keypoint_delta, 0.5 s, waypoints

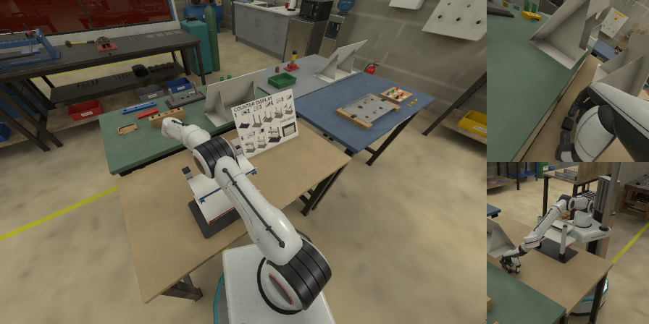R -258 752 754, -7 99 8, 78 1 62, 21, tips 24 37 155, 24 96 157, 9 62 105, -14 57 93, -30 56 84. Base. Head -11 49. Camera 756, 0 76 65, 100 0 0

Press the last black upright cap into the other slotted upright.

R500503501496499496503500502t500500500i500500500m500500500r500500500l500500500 B500500500
